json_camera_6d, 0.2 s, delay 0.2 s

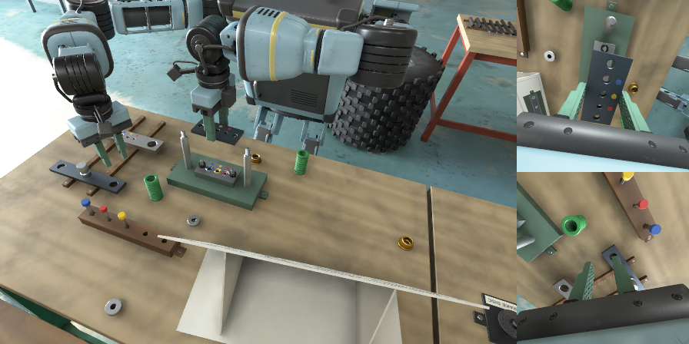R -340 -36 702, -4 71 71, -68 50 -53, 30. L -97 -104 708, -3 70 71, 39 -65 66, 52. Base. Camera 617, 4 -70 -71
{"right": {"position": [-0.340, -0.036, 0.702], "rotation": [0.729, 0.503, -0.463, -0.683, 0.497, -0.535], "gripper": 0.030}, "left": {"position": [-0.097, -0.104, 0.708], "rotation": [-0.919, -0.300, 0.256, 0.393, -0.645, 0.656], "gripper": 0.052}, "base": [0.000, 0.000, 0.000]}

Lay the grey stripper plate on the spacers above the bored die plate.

{"right": {"position": [-0.339, -0.035, 0.703], "rotation": [0.729, 0.504, -0.463, -0.683, 0.499, -0.533], "gripper": 0.030}, "left": {"position": [-0.109, -0.043, 0.765], "rotation": [-0.935, -0.274, 0.225, 0.353, -0.653, 0.670], "gripper": 0.042}, "base": [0.000, 0.000, 0.000]}
